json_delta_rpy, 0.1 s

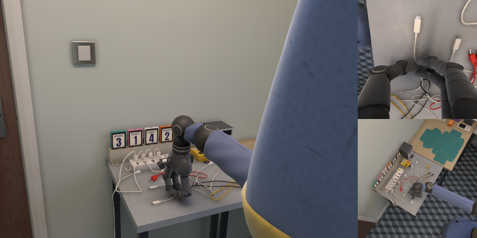R 711 -313 10, 8 -2 -100, 96 -26 9, 0, tips 0 -9 159, 15 5 161, -15 4 160. Base. Camera 48 349 602, 67 -67 -31, -70 -72 4

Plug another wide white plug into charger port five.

{"arm": {"position": {"x": -0.1, "y": -0.2, "z": -0.4}, "rotation": {"roll": -0.1, "pitch": 0.1, "yaw": 0.0}}}
